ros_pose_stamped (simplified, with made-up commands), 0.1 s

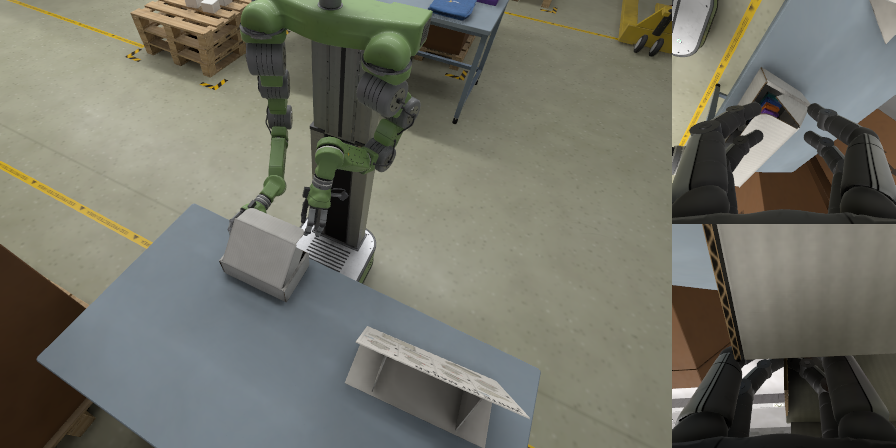R 491 -124 919, 99 -2 -10, 3 100 5, 0, tips 18 -5 146, 18 8 146, -18 8 146, -18 -5 146. L 397 125 1031, 42 -5 -91, 74 59 31, 51, tips 19 33 147, 18 -33 147, -18 -33 147, -18 33 147. Base. Camera 974 479 1959, -54 -25 -80, -45 89 2
right_pose: {position: {x: 0.4910, y: -0.1244, z: 0.9189}, orientation: {x: 0.028, y: 0.742, z: 0.009, w: 0.670}}
right_gripper: {position: 0.0000}
right_thumb: {thumb_x: 0.0184, thumb_y: -0.0052, thumb_z: 0.1465}
right_index: {index_x: 0.0184, index_y: 0.0080, index_z: 0.1463}
right_middle: {middle_x: -0.0184, middle_y: 0.0080, middle_z: 0.1456}
right_ring: {ring_x: -0.0184, ring_y: -0.0054, ring_z: 0.1459}
left_pose: {position: {x: 0.3972, y: 0.1248, z: 1.0307}, orientation: {x: 0.445, y: 0.869, z: 0.076, w: 0.202}}
left_gripper: {position: 0.0507}
left_thumb: {thumb_x: 0.0187, thumb_y: 0.0334, thumb_z: 0.1470}
left_index: {index_x: 0.0184, index_y: -0.0332, index_z: 0.1469}
left_middle: {middle_x: -0.0184, middle_y: -0.0331, middle_z: 0.1468}
left_ring: {ring_x: -0.0184, ring_y: 0.0332, ring_z: 0.1470}
base: {forward: 0.0000, left: 0.0000, turn_left: 0.000}

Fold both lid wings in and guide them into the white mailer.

right_pose: {position: {x: 0.4913, y: -0.1245, z: 0.9168}, orientation: {x: 0.029, y: 0.743, z: 0.009, w: 0.668}}
right_thumb: {thumb_x: 0.0185, thumb_y: 0.0092, thumb_z: 0.1392}
right_index: {index_x: 0.0184, index_y: -0.0120, index_z: 0.1361}
right_middle: {middle_x: -0.0184, middle_y: -0.0087, middle_z: 0.1369}
right_ring: {ring_x: -0.0184, ring_y: 0.0116, ring_z: 0.1378}
left_pose: {position: {x: 0.4067, y: 0.1095, z: 1.0327}, orientation: {x: 0.509, y: 0.840, z: 0.073, w: 0.172}}
left_gripper: {position: 0.0505}
left_thumb: {thumb_x: 0.0187, thumb_y: 0.0329, thumb_z: 0.1469}
left_index: {index_x: 0.0184, index_y: -0.0327, index_z: 0.1470}
left_middle: {middle_x: -0.0184, middle_y: -0.0327, middle_z: 0.1468}
left_ring: {ring_x: -0.0184, ring_y: 0.0328, ring_z: 0.1469}
base: {forward: 0.0001, left: 0.0000, turn_left: 0.000}
